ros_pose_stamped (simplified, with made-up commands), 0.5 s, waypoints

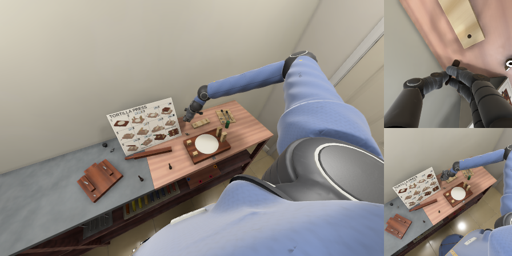R 802 -386 976, 56 0 -83, -66 60 -45, 0, tips 0 -9 176, 15 5 176, -15 12 178. Base. Head -30 49. Camera 124 -48 1702, 57 -32 -76, -50 -87 0
pose: {position: {x: 0.8024, y: -0.3861, z: 0.9760}, orientation: {x: -0.425, y: 0.856, z: -0.132, w: 0.264}}
gripper: {position: 0.0000}
thumb: {thumb_x: 0.0000, thumb_y: -0.0092, thumb_z: 0.1756}
index: {index_x: 0.0152, index_y: 0.0048, index_z: 0.1761}
middle: {middle_x: -0.0152, middle_y: 0.0117, middle_z: 0.1779}
base: {forward: 0.0000, left: 0.0000, turn_left: 0.000}
head: {pan: -0.520, tilt: 0.850}

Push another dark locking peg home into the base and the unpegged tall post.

pose: {position: {x: 0.6838, y: -0.3873, z: 0.9842}, orientation: {x: -0.600, y: 0.779, z: -0.181, w: -0.013}}
thumb: {thumb_x: 0.0000, thumb_y: -0.0033, thumb_z: 0.1731}
index: {index_x: 0.0152, index_y: 0.0030, index_z: 0.1754}
middle: {middle_x: -0.0152, middle_y: 0.0048, middle_z: 0.1751}
base: {forward: 0.0000, left: 0.0000, turn_left: -0.001}
